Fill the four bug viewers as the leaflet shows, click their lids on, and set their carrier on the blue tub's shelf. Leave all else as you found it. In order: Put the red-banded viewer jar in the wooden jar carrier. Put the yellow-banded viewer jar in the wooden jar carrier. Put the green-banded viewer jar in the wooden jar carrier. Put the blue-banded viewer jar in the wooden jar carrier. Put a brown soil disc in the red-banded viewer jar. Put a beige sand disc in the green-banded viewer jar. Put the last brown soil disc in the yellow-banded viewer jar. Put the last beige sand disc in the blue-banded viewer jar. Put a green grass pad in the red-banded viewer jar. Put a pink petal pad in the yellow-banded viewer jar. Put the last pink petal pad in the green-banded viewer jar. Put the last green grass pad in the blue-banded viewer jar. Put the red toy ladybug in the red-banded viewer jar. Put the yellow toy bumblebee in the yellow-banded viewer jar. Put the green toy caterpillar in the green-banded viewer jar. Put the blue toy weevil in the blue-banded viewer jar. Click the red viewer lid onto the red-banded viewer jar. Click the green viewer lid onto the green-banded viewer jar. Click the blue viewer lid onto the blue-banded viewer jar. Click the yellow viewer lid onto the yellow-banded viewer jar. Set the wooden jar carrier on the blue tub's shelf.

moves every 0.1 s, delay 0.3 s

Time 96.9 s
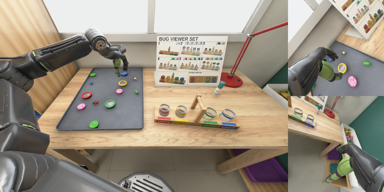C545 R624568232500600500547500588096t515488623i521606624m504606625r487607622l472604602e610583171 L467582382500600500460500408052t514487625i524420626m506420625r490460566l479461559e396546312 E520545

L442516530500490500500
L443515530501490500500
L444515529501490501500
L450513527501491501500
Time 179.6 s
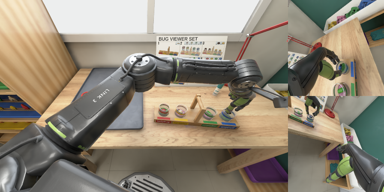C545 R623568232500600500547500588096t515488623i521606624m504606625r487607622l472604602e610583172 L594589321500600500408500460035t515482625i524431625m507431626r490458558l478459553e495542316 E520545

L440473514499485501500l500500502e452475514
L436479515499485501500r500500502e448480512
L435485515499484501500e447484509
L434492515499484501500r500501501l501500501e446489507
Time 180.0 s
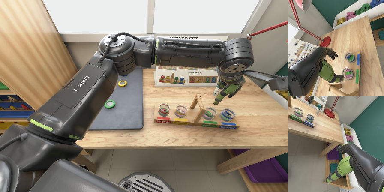C545 R623568232500600500547500588096t515488623i521606624m504606625r487607622l472604602e610583172 L576576325501600501416501445068t515495625i524412625m507412625r490459564l478460557e481531322 E520545

L433497516500484501500r500501501e445494504
L432502516500484501500e445499501
L432506515499485501500l500501501e444503498
L433509515499485501500e446505494
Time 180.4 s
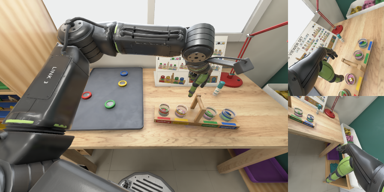C545 R623568232500600500547500588096t515488623i521606624m504606625r487607622l472604602e610583172 L548570332501600501432501427068t515495625i524412625m507412625r490459565l479460559e457524327 E520545

L434512515499485501500e445509491
L433513515499485501500e445513487
L433514516500486501500e446516483
L434515516500486501500e447519479
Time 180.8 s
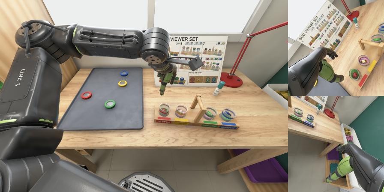C545 R623568232500600500547500588096t515488623i521606624m504606625r487607622l472604602e610583171 L519573338500600501450501413068t515495625i524412625m507412625r490460566l479461560e432525326 E520545

L434516515499486501500e450519474
L434517515500485501500
L435516515500485500500
L436517514500486500500
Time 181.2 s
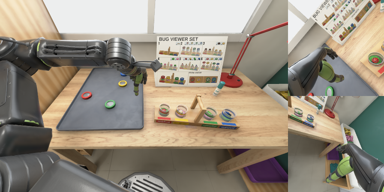C545 R624568232500600500547500588096t515488623i521606624m504606625r487607622l472604602e610583171 L494578344500600501468501405068t515495625i524412625m507412625r490460566l479461560e408532318 E520545

L435517515500486501500
L435517515500486501500
L436516515500486500500
L436516515500486500500
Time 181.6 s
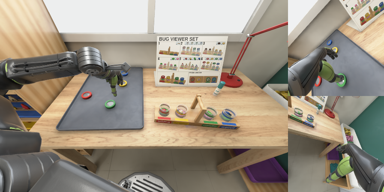C545 R624567232500600500547500588096t515488623i521606624m504606625r487607622l472604602e610583172 L462587350500600501492501400068t515495625i524412625m507412625r490460566l479461560e388543303 E520545

L436516515500486501500
L443515514500487501500
L451513512500489501500
L464510508500492501500
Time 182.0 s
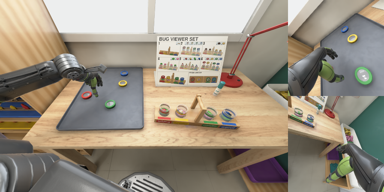C545 R624567232500600500547500588096t515488623i521606624m504606625r487607622l472604602e611583172 L437593356500600500511500401068t515495625i524412625m507412625r490460566l479461560e377552286 E520545

L478505505500495500500
L490502503
hold
hold
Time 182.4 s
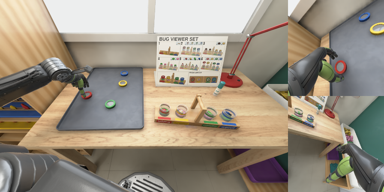C545 R624567232500600500547500588096t515488623i521606624m504606625r487607622l472604602e611583172 L414599361499600500527500404068t515495625i524412625m507412625r490460566l479461560e373555277 E520545

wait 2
L501500501
L502500501
L502500501
hold
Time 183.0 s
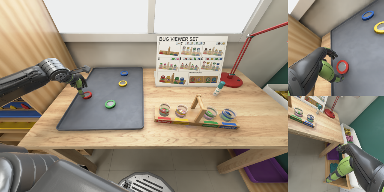C545 R624567232500600500547500588096t515488623i521606624m504606625r487607622l472604602e611583172 L413599361500600500528500404068t515495625i524412625m507412625r490460566l479461560e373555276 E520545

hold
L501508501
L501516501e500504499
L501519500
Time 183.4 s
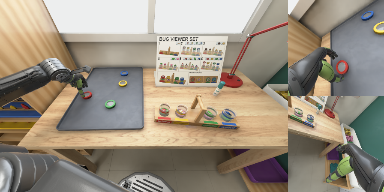C545 R624567232500600500547500588096t515488623i521606624m504606625r487607622l472604602e611583172 L413599361500600500528500404068t515495625i524412625m507412625r490460566l479461560e373555277 E520545

L501516500
L500509501
L500503501
hold
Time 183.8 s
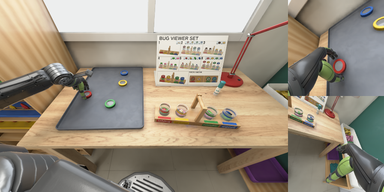C545 R624567232500600500547500588096t515488623i521606624m504606625r487607622l472604602e611582172 L413605361500600500528500404068t515495625i524412625m507412625r490460566l479461560e373555277 E520545

hold
Lt500496500i499506500m500505500
hold
Lt500496500i500506500m500505500
Lt500496500i500505500m500505500
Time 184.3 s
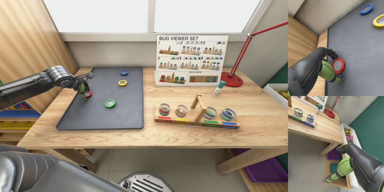C545 R624567232500600500547500588096t515488623i521606624m504606625r487607622l472604602e611582172 L413606361500600500528500404068t515495625i524412625m507412625r490460566l479461560e373555277 E520545

Li500505500m500505500
Lt500496500i500505500m500505500
Lt500501500i500500501m500505500
L501499501i500499500m500505500
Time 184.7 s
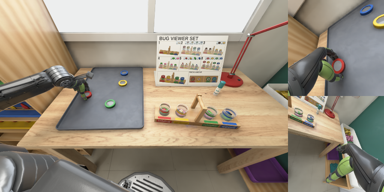C545 R624567232500600500547500588096t515488623i521606624m504606625r487607622l472604602e611582172 L413606361500600500528500404055t515490625i524420625m506419625r490460566l479461560e373555277 E520545

L502491500t501486498i499507499m500506498r500500499l500499499
L506481499500502500500t502468494i499515497m499511496r500500497l501500497
L519474495500506500500t503458489i498519496m499517494l501500497
L534472490500509500500m500518494r500500497l501500497
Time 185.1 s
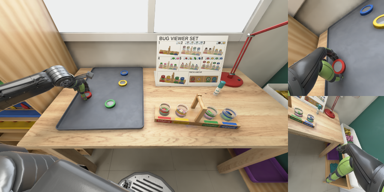C545 R624567232500600500547500588096t515488623i521606624m504606625r487607622l472604602e611582172 L413606361500600500528500404054t515491625i524422626m506423626r490460566l479461560e373555277 E520545

L548476487500513500500t503459489i498522495m500521494r500500497l501500497
L556482485500516500500r500500497
L559487483499517500500t503459488r500500497l500500498e510488525
Re497499497 L560489482499517500500e513484528
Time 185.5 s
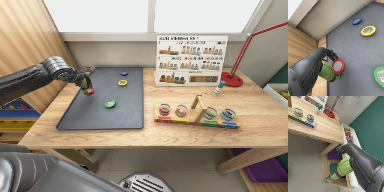C545 R624567232500600500547500588096t515488623i521606624m504606625r487607622l472604602e611582172 L424595358500600501518501402048t515487624i524423625m506423625r490460562l479461556e374554279 E520545

L560490483500517500500r500499497l500499498e517482531
L559490483500517500500
L560491482499517499500
L560491482499517499500r499499499l500499499
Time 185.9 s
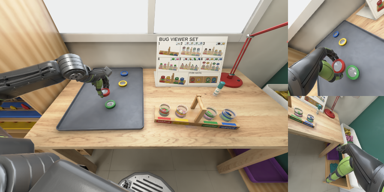C545 R624568232500600500547500588096t515488623i521606624m504606625r487607622l472604602e610583171 L450590350499600501493501400048t515487624i525424625m506424625r490460559l479461554e378550289 E520545

L560492483499518499500e535479534
L560492483500518499500e539478532
L559492483500517500500t504459488r500498499l500499499
L559492482500517500500
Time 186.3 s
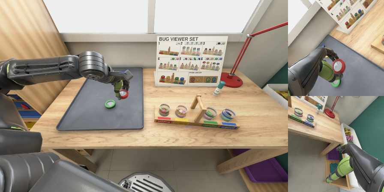C545 R624568232500600500547500588096t515488623i521606624m504606625r487607622l472604602e610583171 L476586342500600500467500406048t515487624i525424625m506424625r490459557l479459552e389542305 E520545

L559494482500517499500
L557496483500517499500e548488520
L549503486500514499500e543491515
L538510489500511499500e535500512
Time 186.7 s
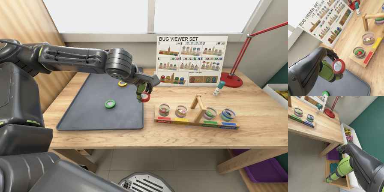C545 R624568232500600500547500588096t515488623i521606624m504606625r487607622l472604602e610583171 L502583334499600500443500418048t515487624i525424625m506424625r490457556l478458551e408533319 E520545

L522514494500507499500
L508513498500503499500
L501508500
hold
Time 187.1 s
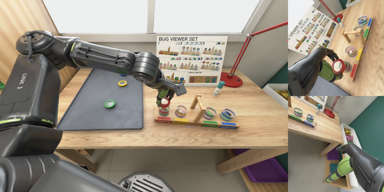C545 R623568232500600500547500588096t515488623i521606624m504606625r487607622l472604602e610583171 L522586328499600500428500430048t515487624i525424625m506424625r490457556l478458551e427530326 E520545

L499500501
hold
hold
Lt505459488i497521495
hold
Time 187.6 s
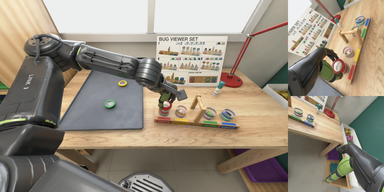C545 R623568232500600500547500588096t515488623i521606624m504606625r487607622l472604602e610583171 L523589327500600500427500431048t515487624i525424625m506424625r490457556l478458551e429533328 E520545

hold
hold
L498500501
hold
hold
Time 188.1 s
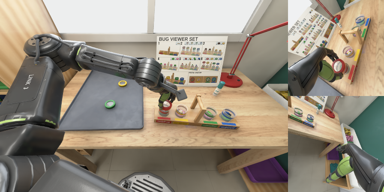C545 R623568232500600500547500588096t515488623i521606624m504606625r487607622l472604602e610583171 L523589327500600500427500431048t516487624i524424625m506424625r490457556l478458551e429533328 E520545

L499499500
hold
L500500502497500501500
L502501505491500504500
L503502506489500506500
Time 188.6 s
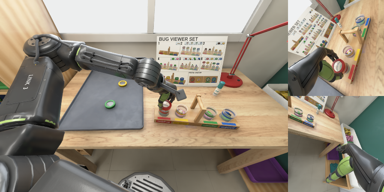C545 R623568232500600500547500588096t515488623i521606624m504606625r487607622l472604602e610583171 L522589327500600500427500431048t516487624i524424625m506424625r490457556l478458551e429533327 E520545

L503503505490500507500
L502504503493500506500
L501504502497500503500
L499503501
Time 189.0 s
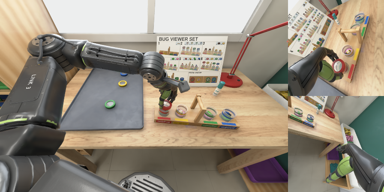C545 R623568232500600500547500588096t515488623i521606624m504606625r487607622l472604602e610583171 L523589329493599488428487432048t516487624i524424625m506424625r490457556l478458551e431533328 E520545

L498501500t502458488i497522495m500519494
L497501499
L497501498
L497501499502500498500
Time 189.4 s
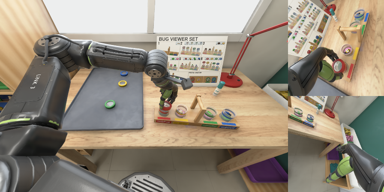C545 R623568232500600500547500588096t515488623i521606624m504606625r487607622l472604602e610583171 L523591329489598484429481433048t516487624i524424625m506424625r490457556l478458551e434533329 E520545

L497501499504500496500
L497502498506500494500
L498503498507500493500
L498503499506500493500
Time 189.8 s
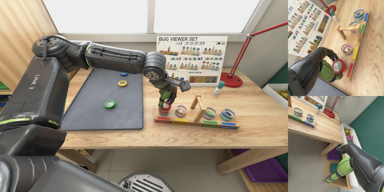C545 R623568232500600500547500588096t515488623i521606624m504606625r487607622l472604602e610583171 L523591328491598485428483432048t515487624i524424625m506424625r490457556l478458551e433534329 E520545

L498502500504500494500e492502498
L498501501503500497500
L499500500501500499500
hold
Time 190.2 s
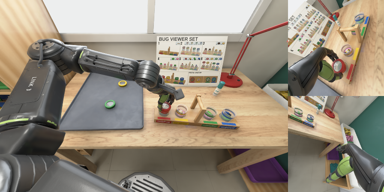C545 R623568232500600500547500588096t515488623i521606624m504606625r487607622l472604602e610583171 L523593328502600495427498431048t515487624i524424625m506424625r490457556l478458551e429536328 E520545

hold
L499501501
L499503501
L499506501
L499508501
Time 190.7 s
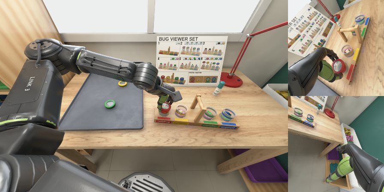C545 R623568232500600500547500588096t515488623i521606624m504606625r487607622l472604602e610583171 L523593328503600497427500431048t515487624i524424625m506424625r490457556l478458551e427536328 E520545

L499509501
L499510501
L499511501
hold
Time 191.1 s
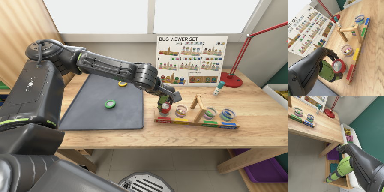C545 R623568232500600500547500588096t515488623i521606624m504606625r487607622l472604602e610583171 L523593328504600497427501431048t515487624i524424625m506424625r490457556l478458551e427536328 E520545

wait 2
L498506500t501478496i499511498m500510497
L498501500t500499500i500501500m500501500
Lt500502500i500498500m500498500
L499500501t500504500i500496500m500497500
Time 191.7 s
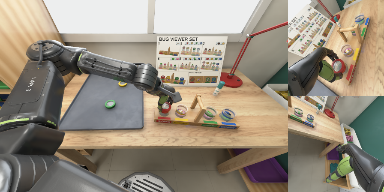C545 R624568232500600500547500588096t515488623i521606624m504606625r487607622l472604602e610583172 L523593328504600497427501431048t515487624i524424625m506424625r490457556l478458551e428537329 E520545

L499491500t500508499i500490500m500490500r500501502l500501501
L497481501500499500500t500508500i499487500m500487500r500500504l501503503
L489479503500497500500t500504500i500493500m500493500r500501503l501502505
L477484505500494500500t500499500r500502506l500501503
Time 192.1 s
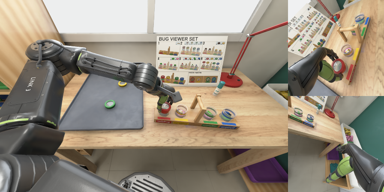C545 R623568232500600500547500588096t515488623i521606624m504606625r487607622l472604602e610583171 L523593328503600497427500431053t515490624i524422625m506422625r490457556l478458551e427536328 E520545

L461492509500490500500i500501500r500502505l500500502e466496486
L448501512501486501500r500501505l500500502
L442507513501484502500m501500500r500500502
L440510513501484503500r500500502l500500502
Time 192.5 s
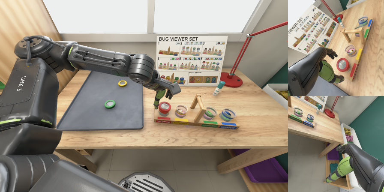C545 R623568232500600500547500588096t515488623i521606624m504606625r487607622l472604602e610583171 L518586329503600497431500428070t515497624i524411626m506411625r490459561l479461555e422533326 E520545

L439511513500484503500
L439512513500483502500l500500502
L439514514500483502500
L441516514500484502500l501500501
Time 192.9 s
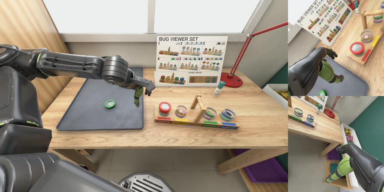C545 R624568232500600500547500588096t515488623i521606624m504606625r487607622l472604602e610583171 L494588334502600499449500414069t515495624i524411626m506411625r490460565l478461557e403537316 E520545

L447516512500486501500
L456514510500488501500
L469510508500492501500
L481507505500495501500
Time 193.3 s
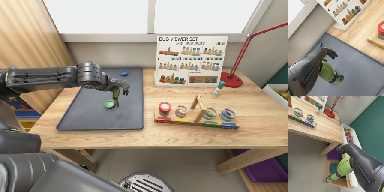C545 R624568232500600500547500588096t515488623i521606624m504606625r487607622l472604602e610583171 L467594340500600500472499404069t515495624i524411626m507411625r490460566l478461559e385547300 E520545

L492504503
L498501502500499500500
hold
hold
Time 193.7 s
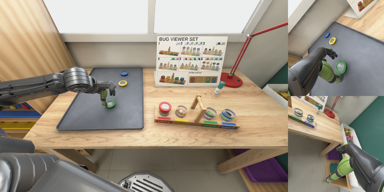C545 R624568232500600500547500588096t515488623i521606624m504606625r487607622l472604602e610583171 L453598343499600500484499401069t515495624i524411626m507411625r490460566l479461559e378551289 E520545

hold
hold
L502500501
hold
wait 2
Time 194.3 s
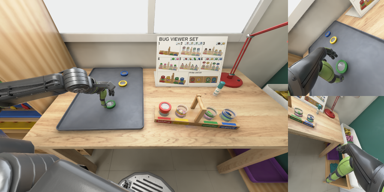C545 R624568232500600500547500588096t515488623i521606624m504606625r487607622l472604602e610583171 L452599343499600500486499401069t515495624i524411626m507411625r490460566l479461559e378552289 E520545

L499508501
L498516503500500499500
L499520503
L499518502
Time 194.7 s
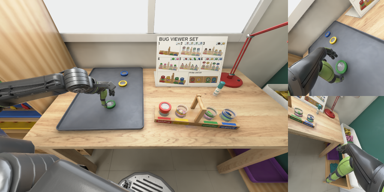C545 R624568232500600500547500588096t515488623i521606624m504606625r487607622l472604602e610583171 L452599343499600500486499401069t515495624i524411626m507411625r490460566l479461559e378551289 E520545

L500510501
hold
hold
hold
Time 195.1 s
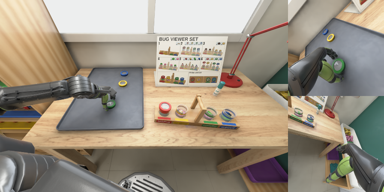C545 R624568232500600500547500588096t515488623i521606624m504606625r487607622l472604602e610583171 L452607344500600500486500401069t515495624i524411626m507411625r490460566l479461559e378553289 E520545

L500500501t500494500i500504500m500505500
hold
Lt500494500i500504500m500505500
Lt500495500i500504500m500505500
Lt500495500i500504500m500505500
Lt500496500i500505500m500505500
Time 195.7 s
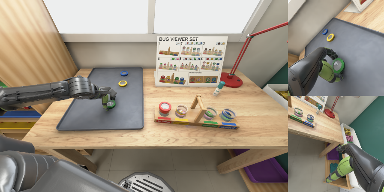C545 R624568232500600500547500588096t515488623i521606624m504606625r487607622l472604602e610583171 L452607344500600500486500401061t515491624i524414626m507415625r490460566l479461559e378553289 E520545

Lt500501500i500505500m499500500
L500498501i500505500m500499500
L503489500t501492499i500503499m500504499r500500499
L508479500500501500500t502474496i499509498m500512497r500500497l500500498
